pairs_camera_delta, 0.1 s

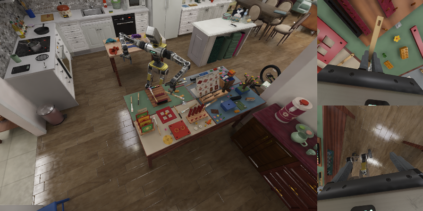R -431 -606 1842, -3 60 80, -85 -43 29, 110. L 165 -155 1713, -2 60 80, 46 -70 54, 11. Base. Camera 1407, 3 -60 -80

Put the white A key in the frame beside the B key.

R: position x=+0 y=+0 z=+0 | L: position x=-24 y=-2 z=+1 rotation rx=+0.5 ry=-10.8 rz=-14.4 grip=-11 | base forward=+0 left=+0 turn_left=+0.0
